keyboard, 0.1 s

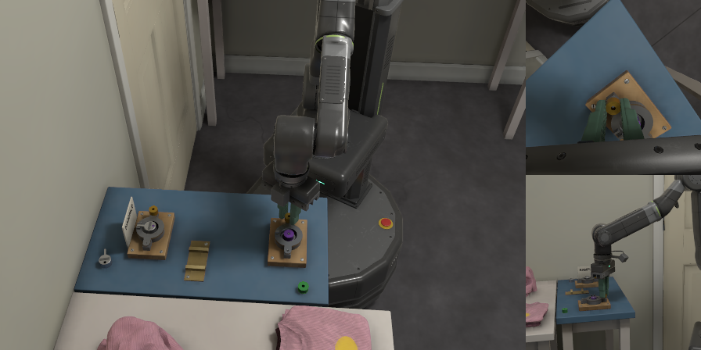R 56 963 800, 0 100 0, 79 0 -61, 17. Base. Camera 1792, 0 72 69, 100 0 0

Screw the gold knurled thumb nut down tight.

> z15
